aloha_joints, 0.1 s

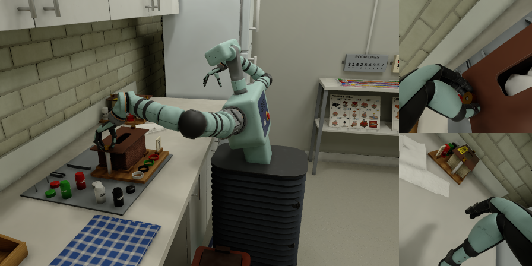R joints -30 83 87 133 137 -111 70, 326 -392 193, 0 0 -100, 100 0 0, 81, tips 13 -10 103, 18 89 104, 3 90 105. L joints 62 110 -37 107 108 -78 65, 516 458 141, -2 0 -100, -95 -30 2, 22, tips 14 -23 104, 20 -57 106, 5 -58 105. Torso joints 147. Base. Camera -151 1392 640, 28 -88 -38, -95 -30 -1
[1.075, 1.917, -0.652, 1.861, 1.892, -1.355, 1.138, 0.27, 0.014, -0.023, 0.104, 0.020, -0.057, 0.106, 0.005, -0.058, 0.105, -0.524, 1.447, 1.525, 2.330, 2.385, -1.941, 1.215, 1.00, 0.013, -0.010, 0.103, 0.018, 0.089, 0.104, 0.003, 0.090, 0.105, 0.147, 0.000, 0.000, 0.000]

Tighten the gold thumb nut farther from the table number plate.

[1.212, 1.764, -0.683, 1.887, 1.844, -1.874, 1.875, 0.25, 0.013, -0.023, 0.104, 0.020, -0.055, 0.106, 0.005, -0.056, 0.105, -0.523, 1.446, 1.525, 2.330, 2.384, -1.940, 1.214, 1.00, 0.013, -0.010, 0.103, 0.018, 0.089, 0.104, 0.003, 0.090, 0.105, 0.147, 0.000, 0.000, 0.000]
